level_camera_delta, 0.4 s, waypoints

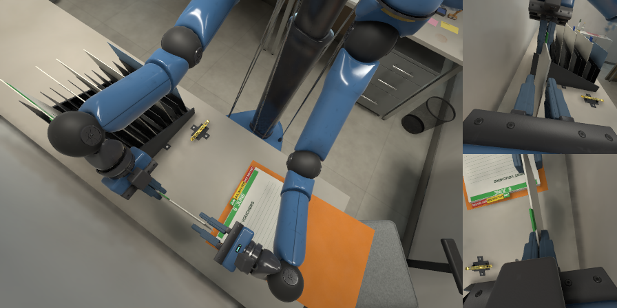R -125 524 104, 41 88 -23, -54 3 -84, 6. L -15 533 32, -83 18 53, 53 -2 84, 20. Base. Camera 760, 10 92 37, 99 -11 0

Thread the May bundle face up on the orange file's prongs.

R511488502503508494494 L562494467500500500500 B500500500
